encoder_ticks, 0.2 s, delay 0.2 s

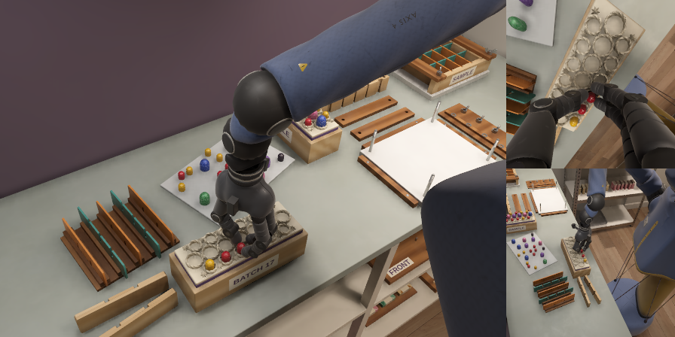R joints 129 7 -113 121 -55 24 -27, 541 118 120, 0 0 -100, -64 -77 0, 6, tips 0 -15 177, 15 9 178, -15 17 179. Torso joints 592. Camera -24 235 866, 70 -16 -69, -18 -98 4
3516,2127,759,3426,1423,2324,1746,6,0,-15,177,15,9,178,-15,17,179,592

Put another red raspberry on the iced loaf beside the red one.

3516,2127,759,3426,1423,2324,1746,13,0,-19,177,15,13,178,-15,21,179,593
